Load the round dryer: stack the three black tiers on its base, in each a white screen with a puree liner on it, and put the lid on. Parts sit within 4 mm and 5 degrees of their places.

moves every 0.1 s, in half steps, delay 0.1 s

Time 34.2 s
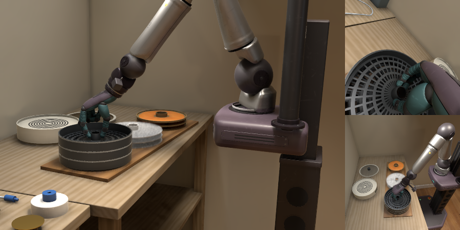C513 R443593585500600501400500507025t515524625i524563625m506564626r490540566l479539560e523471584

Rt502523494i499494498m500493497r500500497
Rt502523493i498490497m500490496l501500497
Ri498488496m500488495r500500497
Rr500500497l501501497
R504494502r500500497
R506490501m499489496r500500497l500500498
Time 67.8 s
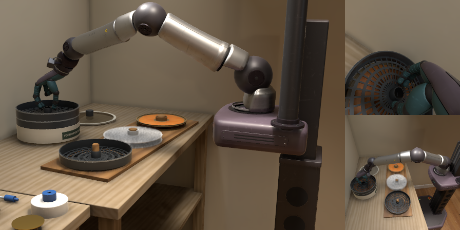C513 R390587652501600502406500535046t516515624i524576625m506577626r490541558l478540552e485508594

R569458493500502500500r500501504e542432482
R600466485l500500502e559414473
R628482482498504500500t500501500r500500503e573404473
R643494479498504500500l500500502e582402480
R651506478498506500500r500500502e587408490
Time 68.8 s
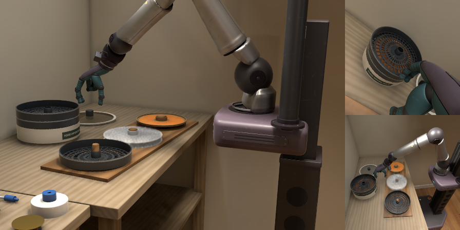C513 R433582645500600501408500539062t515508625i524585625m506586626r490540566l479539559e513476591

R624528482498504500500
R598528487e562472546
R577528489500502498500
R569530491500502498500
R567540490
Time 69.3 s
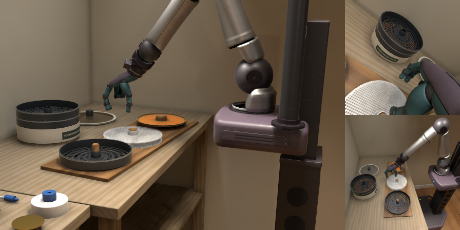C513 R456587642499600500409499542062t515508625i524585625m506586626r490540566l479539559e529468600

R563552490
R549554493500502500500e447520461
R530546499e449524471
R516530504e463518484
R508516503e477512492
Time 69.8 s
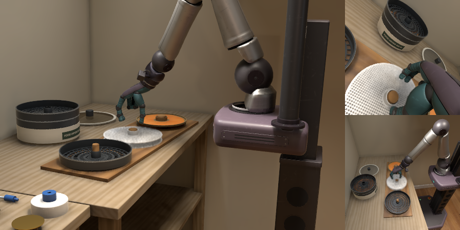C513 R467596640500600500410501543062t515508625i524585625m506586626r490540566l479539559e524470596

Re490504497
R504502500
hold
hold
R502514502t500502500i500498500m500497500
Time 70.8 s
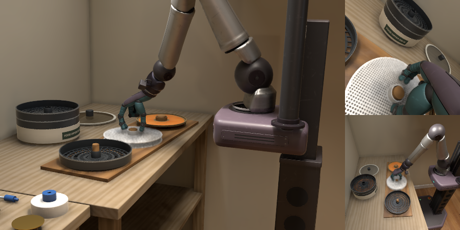C513 R467603640501600500410501543052t515513625i524580625m506580626r490540566l479539559e514475594

R502504500t500504500i500495500m500494500
Rt500504500i500495500m500494500
Rt500504500i500495500m500494500
Rt500504500i500495500m500494500
Rt500505500i500495500m500494500
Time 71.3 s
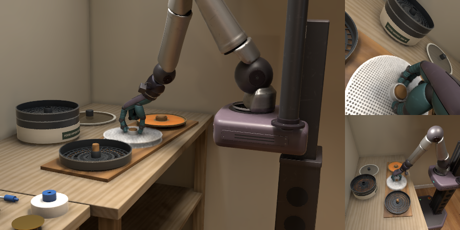C513 R467605640500600500410500543036t515519625i524571625m506570626r490540566l479539559e512476593

Rt500500499i500495500m500499499
Rt500502500i500499500m500498499
Rt501510498i499496499m500494498r500500499l500500499
Rt501519496i499493498m500490497r500500497l500500498
Rt502524494i499490497m499488496l500500497
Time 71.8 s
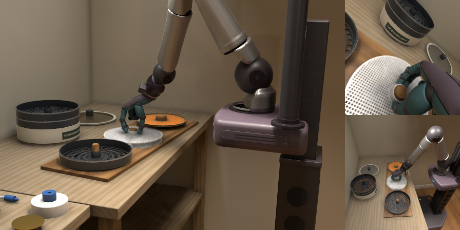C513 R467605640500600500410500543033t515520624i524568626m507568626r490540565l479539559e512476593

Ri499490497r500500497
R502490502i498490497m499488495r500500497l501501497
R502480502t501519496i498491498m500490497
R502462502t501516497i499493498m500491497r500500497l501501498
R500448502l500500498
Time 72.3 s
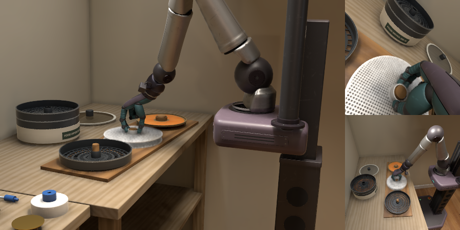C513 R467604640500600500410501543031t515521624i523567625m506567626r491540561l479540555e515474594

R494432501r499501497l500500498
R488422501l500500498
R482430504
R477446508502498500500
R473462507r500501499l500501499e537490530
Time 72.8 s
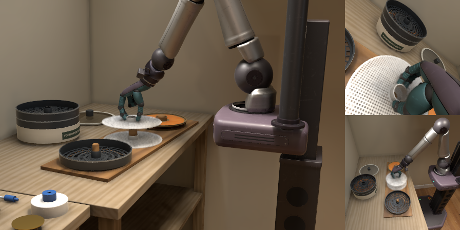C513 R465592640501600499410501543031t515521624i524567625m506567626r490541557l479540552e529467600

R471468507502498502500e515496509
R471472505e498500484
R471472505r500501499l500501499e487502469
R474474504e483504464
R455470508500498500500
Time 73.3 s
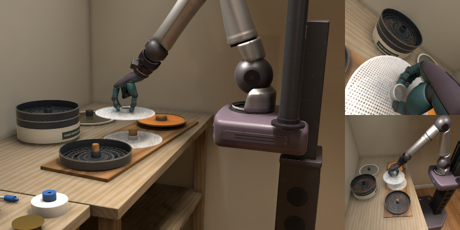C513 R460586641500600500409500542031t515521624i524567625m506567626r490542556l478541551e533466601

R422466513
R388466517500496500500
R368470520
R359478521500496500500
R357482521500496500500e399568480
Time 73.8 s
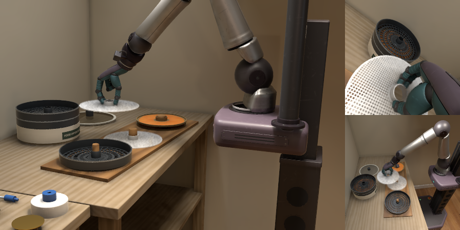C513 R443580644500600500409500540031t515521624i524567625m506567626r490542556l478542550e521471592

R357488521500494500500t501518496r500501500e402574493
R355490520e405580503
R357494523500496502500t502520496i499491498m500490497
R359496523502496502500t502522495i498490498m500489496
R372500520500496502500t502523494i498490497
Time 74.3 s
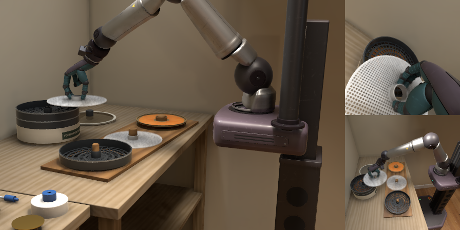C513 R414577648501600500407501538031t515521624i524567625m506567626r490543556l478542550e501486590

R388506517500496502500m500488495
R412512514500496502500
R439516508
R465514507
hold
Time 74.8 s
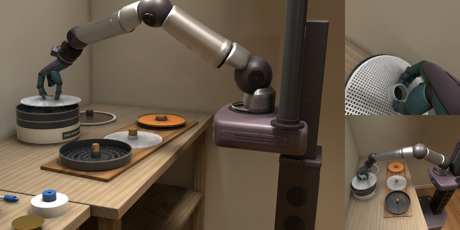C513 R391580652501600500406501535031t515521624i524567625m507567626r490543556l478542550e487504595

hold
R500500502
hold
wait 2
R502506500502500500500
R502516500504500500500
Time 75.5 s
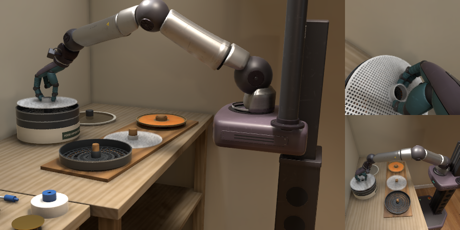C513 R390580652500600500406500535031t515521624i524567625m507567626r490543556l478542550e486505596

R502530500
R504538500
R504540500e491514507
R504538500e491514509
R504528500e493512507
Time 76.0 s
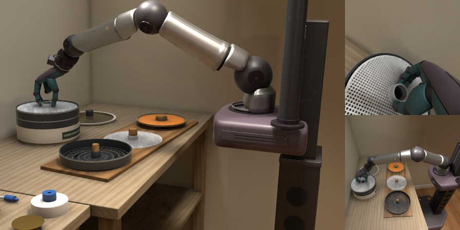C513 R390587652500600502406500535031t515521624i524567625m507567626r490543556l478542550e485508596

R502520500e493510505
hold
R502502502500500500500
hold
hold
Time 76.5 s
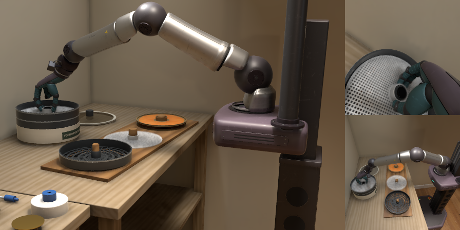C513 R390590652500600502406500535031t515521624i524567625m507567626r490543556l478542550e485508596

Rt502517496i499492498m499491497
R504496500t501506499i500497499m500497499
R504492500t500499500i500501500m500501500
R504484500t500497500i500503500m500503500
R502474500t500496500i500505500m500505500
R504462502t500485500i500518500m500520499r500498504l500498504
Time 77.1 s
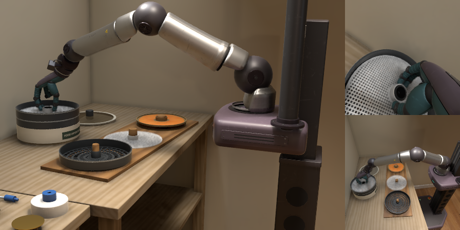C513 R390588652501600502406500535038t515518624i524570625m506570626r490543556l478542550e485508596

R514454505500502500500t500485500i500520500m500520499r500499504l500499503
R529450513500504500500t500490500i500514500r500498506l501498505
R558456524500508500500r500500504
R587464536500510500500m500501500r500500504l500500502
R612480547498514500500r500500502l500500502e550430505
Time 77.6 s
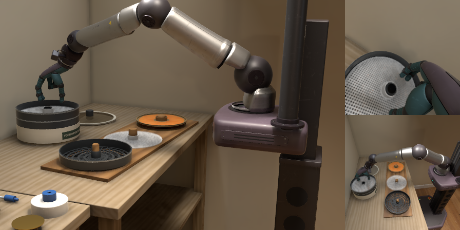C513 R395581654501600502407500537071t515504625i524589625m506590625r490541563l479539556e488503595

R625492554498514500500r500500502e555430513
R631506557498516500500l500500502e554434519
R633512557500516500500r500499501l500500502e554440523
R633518555500516500500r500499501e553446529
R633522555500516500500e553452535
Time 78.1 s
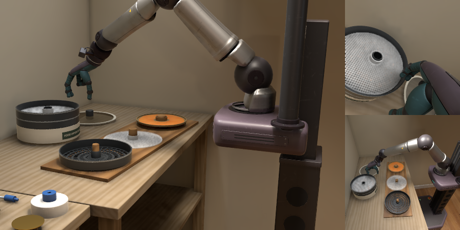C513 R422581666500600501412499548071t515504625i524590625m506590625r490540565l478539559e500487598

R633524555500516500500e552456543
R633526557500516498500e554460547
R633526557498516498500l501500500e555464553
R633528555498516500500e557468558
R633526555498516500500e558470562
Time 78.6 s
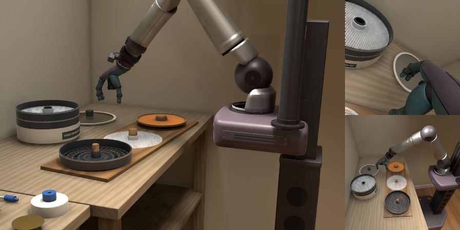C513 R445585676500600501417500556071t515504625i524590625m506590625r490540566l479539559e509480605

R633526555500516500500
R633526555500516500500
R631528555500516500500
R628530552500516500500
R622530550500516500500
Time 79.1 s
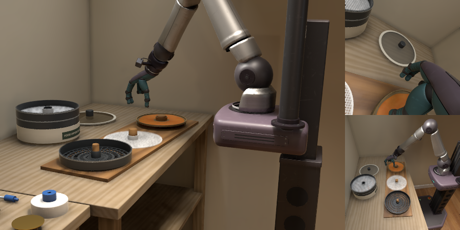C513 R472591687500600500424500565071t515504625i524590625m506590625r490540566l479539559e522474618

R606532544500514500500
R589534537500510500500
R562534524500508500500
R539530516
R521520508
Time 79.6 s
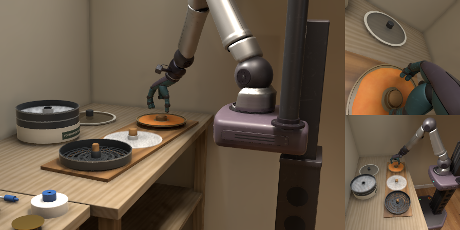C513 R490598695499600500430499571071t515504625i524590625m506590625r490540566l479539559e528475627

hold
hold
hold
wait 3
R500500496
R499500494
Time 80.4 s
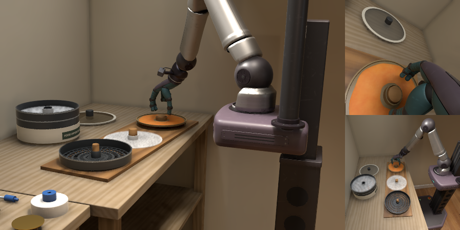C513 R491600695500600500431500572071t515504625i524590625m506590625r490540566l479539559e527476629

hold
hold
hold
hold
R502512500t500504500i500495500m500495501
R502526500
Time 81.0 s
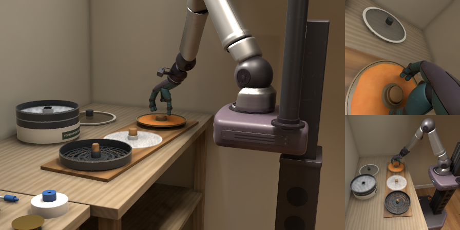C513 R491600695500600500431500572071t515504625i524589625m506590625r490540566l479539559e526476629

R502534500t500504500i500495500m500495500
R502534500t500504500i500495500m500495500
R502524500t500504500i500495500m500495500
Rt500504500i500495500m500495500
Rt500504500i500495500m500495500
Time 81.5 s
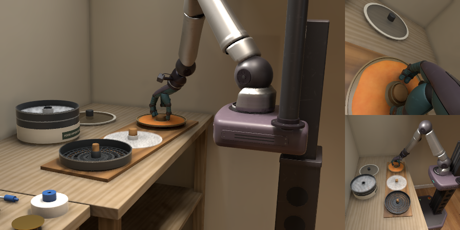C513 R491605695500600500431500572057t515510625i524581625m506582626r490540566l479539559e522480631

Rt500504500i500495500m500495500
Rt500504500i500495500m500495500
Rt500504500i500495500m500495500
Rt500504500i500495500m500495500
Rt501500500i500498500m500498500
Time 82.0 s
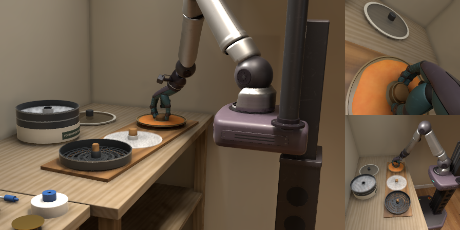C513 R491606695500600500431499572044t515515625i524574625m506574626r490540566l479539559e521480631

Rt501508499i499497499m500497499
Rt501517497i499494498m500493497r500500497l500500497
Rt501523495i499490498m500490497
Rr500500497
Rt501522496i499489498m500489497r500500497l501500498
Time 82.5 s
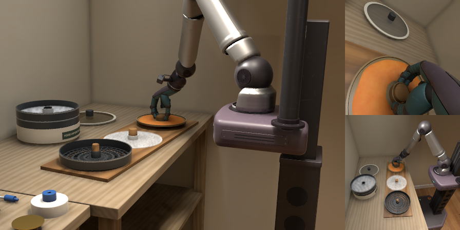C513 R491606695500600500431500572040t515518624i524572625m506573625r490540563l479539557e521480631

Rl501501498
Rr500500497l500501498
R504498500
Rt502522495m499488496r500501497l500500498
hold
Rl500501498
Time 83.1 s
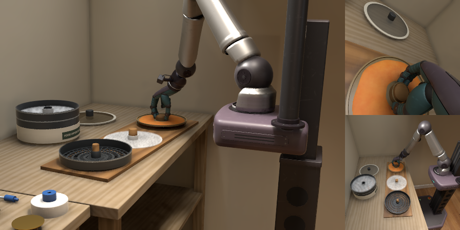C513 R491606695500600500431500572039t515517624i524571625m506573625r491541558l479540553e521480631

Rr499501499
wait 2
R500490498r500501499l500501499
R500480498
R500464498
R500452496
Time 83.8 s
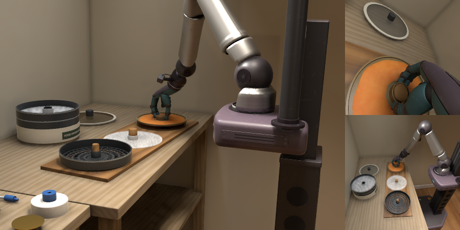C513 R491605695500600500431499572039t515518624i524572625m506573625r490542556l478542551e522479631

R493438493500498500500
R479430488
R452426477500494500500
R423428467500490500500
R400438456500486500500
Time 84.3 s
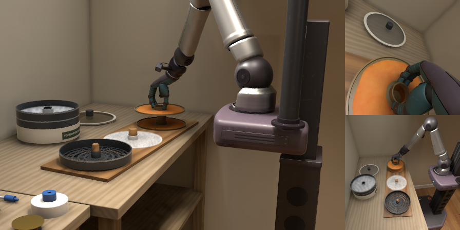C513 R488594693500600500430500571039t515518624i524571625m506573625r490542556l478542551e530473626

R384448449500484500500
R379460444500484500500
R375468442500484500500
R373474442500484500500
R371478442500484500500
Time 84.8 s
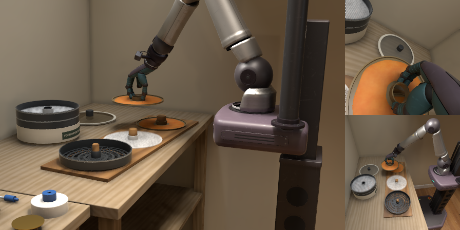C513 R463583683500600500422500562039t515518624i524571625m506573625r490542556l478542551e520473611

R371482442500484500500
R371484442500484500500e440536458
R371486442500484500500
R371486444500484502500
R371488442500484502500
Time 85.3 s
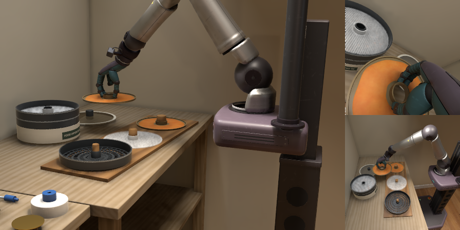C513 R439580673501600500416500554039t515518624i524572625m506573625r490542556l478542551e510479603

R371488442500484502500
R371488442502484500500e442556474
R373488442502484500500e444560481
R375490444500484502500
R381492446500484502500
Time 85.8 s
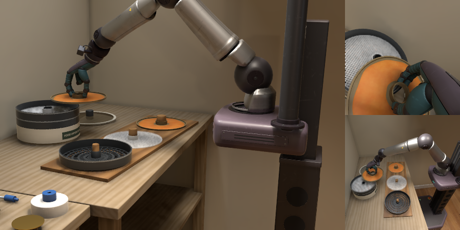C513 R410578660501600500410500544039t515518624i524572625m506573625r490542556l478542551e496492597

R394500452500486502500
R413506460500488500500
R440514472500492500500
R463518484500494502500
R483514492
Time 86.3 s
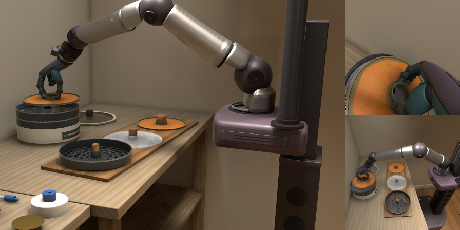C513 R391579652501600500407501536039t515518624i524572625m506573625r490542556l478542551e488503596

R494508497
hold
hold
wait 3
R504498502
hold
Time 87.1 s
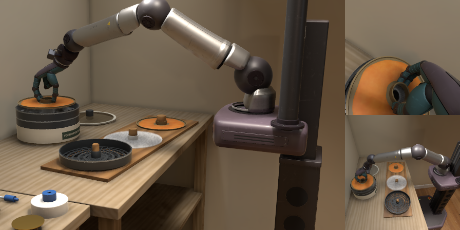C513 R390581651500600500406500535039t515518624i524571625m506573625r490542556l478542551e487504597

hold
R504504502
R504514502498500500500
R504526502
R504536500i498488497r500501500
R504538500
R504536500
